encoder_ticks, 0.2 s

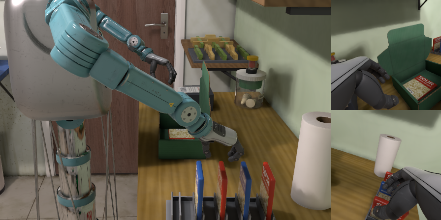R joints 39 88 -73 101 85 -12 36, 408 -442 182, 11 43 -89, 96 -26 -1, 45, tips 15 17 124, 21 77 125, 4 77 125. L joints 28 74 -63 114 92 -10 4, 378 221 182, 0 -57 -82, -93 30 -21, 44, tips 15 -17 125, 21 -76 125, 4 -76 125. Torso joints 546. Base. Camera 62 -1384 702, 19 91 -37, 98 -20 1
2489,3055,1221,3192,3016,1908,2452,45,15,17,124,21,77,125,4,77,125,2361,2886,1334,3341,3097,1938,2088,44,15,-17,125,21,-76,125,4,-76,125,546,0,0,2048

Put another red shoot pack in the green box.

2484,3046,1233,3135,3304,1890,2130,46,15,17,124,21,77,125,4,78,125,2361,2886,1334,3341,3098,1938,2088,44,16,-17,124,21,-76,125,4,-76,125,546,0,0,2048
